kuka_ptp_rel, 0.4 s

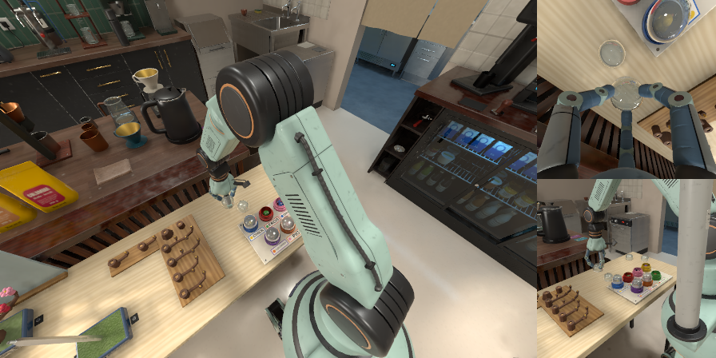R joints -10 33 105 -3 35 -98, 471 86 108, 1 0 -100, -34 94 -1, 40, tips 0 -27 146, 24 14 146, -25 15 146. Torso joints 289. Base. Camera 35 169 754, 52 -34 -78, -54 -84 0

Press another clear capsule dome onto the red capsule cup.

PTP_REL {A1 8.01, A2 -6.10, A3 13.36, A4 2.50, A5 -7.34, A6 -6.07}
GRIP(25.5)
